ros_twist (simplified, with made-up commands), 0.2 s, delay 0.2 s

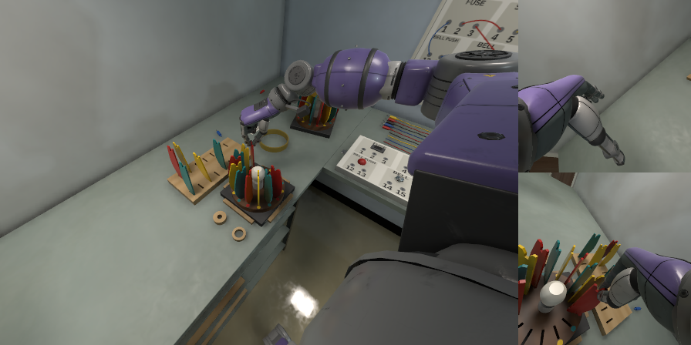R 474 -332 164, 8 9 -99, 62 78 12, 0, tips 15 40 123, 16 54 125, 7 45 62, -10 43 55. L 447 271 412, 0 0 -100, -100 0 0, 96, tips 15 12 123, 21 -106 124, 4 -106 125, -13 -107 122. Base. Head -41 49. Camera 112 -50 560, 49 -42 -76, -65 -76 0

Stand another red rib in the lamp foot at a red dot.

right_twist: {linear: {x: 0.002, y: 0.004, z: 0.048}, angular: {x: 0.00, y: 0.00, z: 0.00}}
right_gripper: {position: 0.000}
right_thumb: {thumb_x: 0.001, thumb_y: -0.015, thumb_z: 0.001}
right_index: {index_x: -0.001, index_y: 0.012, index_z: 0.002}
right_middle: {middle_x: 0.000, middle_y: 0.000, middle_z: 0.000}
right_ring: {ring_x: 0.000, ring_y: 0.000, ring_z: 0.000}
left_twist: {linear: {x: 0.000, y: 0.000, z: 0.000}, angular: {x: 0.00, y: 0.00, z: 0.00}}
left_gripper: {position: 0.096}
left_thumb: {thumb_x: 0.000, thumb_y: 0.000, thumb_z: 0.000}
left_index: {index_x: 0.000, index_y: 0.000, index_z: 0.000}
left_middle: {middle_x: 0.000, middle_y: 0.000, middle_z: 0.000}
left_ring: {ring_x: 0.000, ring_y: 0.000, ring_z: 0.000}
cmd_vel: {linear: {x: 0.000, y: 0.000}, angular: {z: 0.00}}
head: {pan: 0.00, tilt: 0.00}
